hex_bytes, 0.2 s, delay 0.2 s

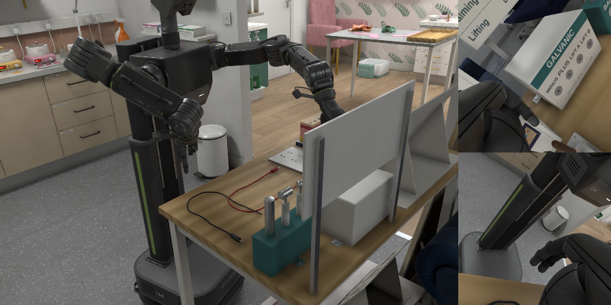R -159 502 991, 0 100 0, -22 0 98, 64, tips 13 1 104, 20 77 105, 6 78 105, -8 34 55, -18 33 50. L 277 490 1080, 1 100 0, -39 0 92, 21, tips 13 -16 104, 13 -62 106, 5 -37 62, -8 -34 56, -18 -32 49. Base. Camera 1495, -3 43 90, 100 6 0

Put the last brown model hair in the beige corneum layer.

8008008008008008003588008008008008008008008008008008008008008008008048068D1800800800DAA8017E4800801822801800800800800800800800800800800800800
